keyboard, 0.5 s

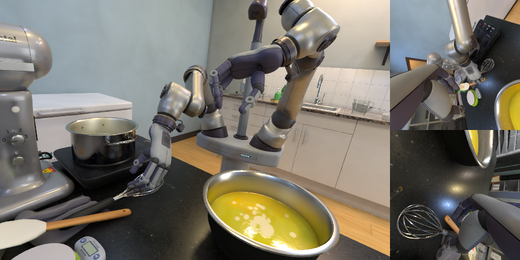R -129 290 473, -65 75 -8, 48 32 -82, 47, tips 16 20 137, 25 83 138, 5 83 138, -15 83 134. L 85 62 432, -34 77 -54, 89 9 -44, 39, tips 16 -23 137, 25 -79 138, 5 -80 138, -14 -80 134. Camera 1171, 3 29 96, 100 -9 0

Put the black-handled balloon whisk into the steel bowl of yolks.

R> a5 f9
